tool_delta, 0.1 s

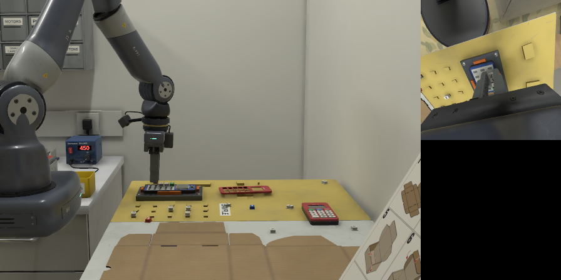R -144 347 1477, -4 100 -1, -1 1 100, 13. Base. Camera 393, 0 17 99, 100 1 0

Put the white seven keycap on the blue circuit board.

R499500507500500500496 B500500500
